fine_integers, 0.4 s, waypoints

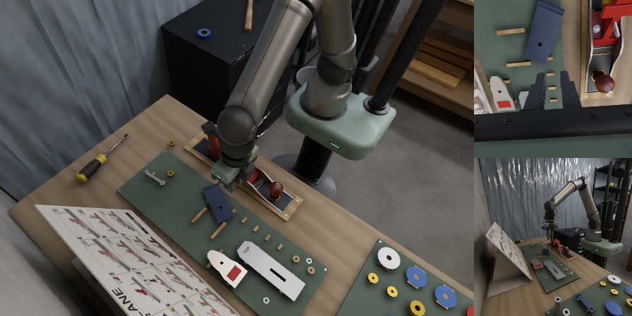R 533 -2 964, 0 -1 -100, -100 1 0, 19. Base. Camera 846 237 1639, -46 -34 -82, -62 78 3
53335,-177,96447,22018,-22343,132,1911,0,0,0

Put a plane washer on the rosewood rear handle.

60872,11737,93654,22143,-22260,-23,1911,1,-10,-3
